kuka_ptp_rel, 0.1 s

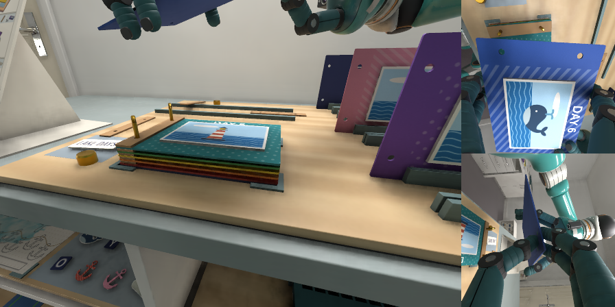R joints 109 53 -81 81 3 79 80, 442 24 980, -65 76 0, 1 0 100, 0, tips 0 -7 145, 12 7 146, -12 6 146. L joints 143 84 -89 132 -69 70 69, 410 128 946, 15 -24 -96, 98 -12 18, 126, tips 0 74 145, 12 -70 146, -12 -70 147. Torso joints 343. Base. Head 13 25. Camera 180 21 897, 88 21 -42, 23 -97 0

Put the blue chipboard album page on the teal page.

L: SET_thumb({thumb_x 0.0, thumb_y -0.7, thumb_z 1.0})
